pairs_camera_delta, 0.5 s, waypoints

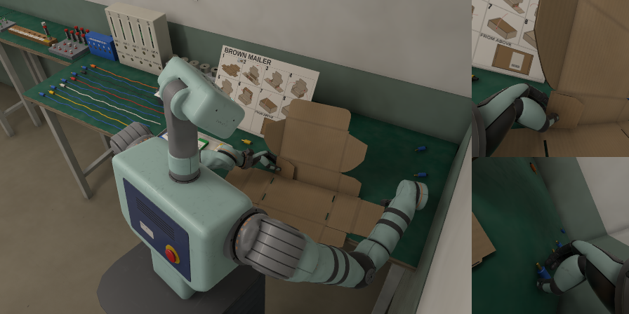R 572 145 1275, 34 65 68, 33 -76 56, 27, tips 13 20 104, 18 60 105, 3 60 105. L 154 39 1388, 83 56 2, -35 55 -75, 0, tips 12 -36 102, 18 -47 105, 2 -47 104. Base. Camera 1037, -5 -72 -70

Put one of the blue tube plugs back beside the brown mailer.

R: position x=+0 y=+1 z=+1 grip=-16 thumb thumb_x=+0 thumb_y=+8 thumb_z=+1 index index_x=+0 index_y=-10 index_z=+0 middle middle_x=+0 middle_y=-9 middle_z=+1 | L: position x=+1 y=+0 z=+0 rotation rx=+0.1 ry=+0.0 rz=+0.1 thumb thumb_x=+1 thumb_y=-28 thumb_z=-16 index index_x=-3 index_y=+23 index_z=-13 middle middle_x=+2 middle_y=+9 middle_z=-5 | base forward=+0 left=+0 turn_left=+0.0
